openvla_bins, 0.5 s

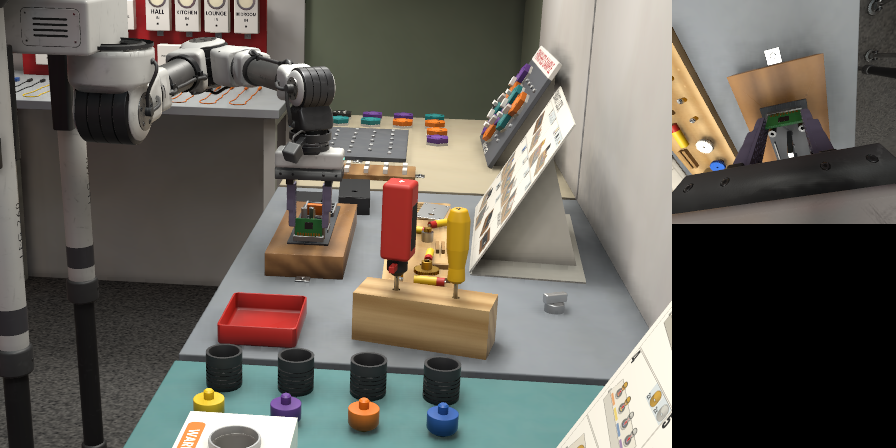R -46 -8 1658, -2 96 28, -100 -5 8, 45. Base. Camera 1405, 2 -96 -28

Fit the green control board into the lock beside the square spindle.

128 132 130 128 128 128 80 128 128 128
